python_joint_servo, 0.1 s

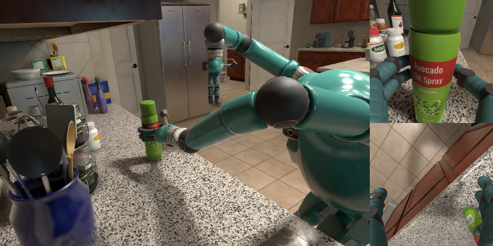R joints 140 52 -80 94 121 -98 -15, 438 -43 206, 0 0 -100, 0 100 0, 126, tips 0 -75 146, 12 74 147, -12 74 147. L joints -50 146 54 98 -65 -27 -93, 659 123 125, 75 -65 -13, -66 -76 1, 53, tips 0 37 145, 12 -34 146, -12 -34 146. Torso joints 415. Camera 363 871 442, 21 -91 -36, -98 -20 -6
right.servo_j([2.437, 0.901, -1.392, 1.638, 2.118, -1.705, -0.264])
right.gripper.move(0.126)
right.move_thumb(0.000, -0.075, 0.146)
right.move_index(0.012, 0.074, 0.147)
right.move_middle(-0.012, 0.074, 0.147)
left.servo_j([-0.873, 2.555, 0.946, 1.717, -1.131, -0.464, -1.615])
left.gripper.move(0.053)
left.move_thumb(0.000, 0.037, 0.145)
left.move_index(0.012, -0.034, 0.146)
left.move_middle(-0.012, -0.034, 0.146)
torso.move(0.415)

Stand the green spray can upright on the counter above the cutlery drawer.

right.servo_j([2.434, 0.900, -1.393, 1.638, 2.117, -1.703, -0.265])
left.servo_j([-0.921, 2.557, 0.975, 1.710, -1.137, -0.471, -1.634])
left.gripper.move(0.038)
left.move_thumb(0.000, 0.008, 0.137)
left.move_index(0.012, -0.011, 0.140)
left.move_middle(-0.012, -0.011, 0.140)
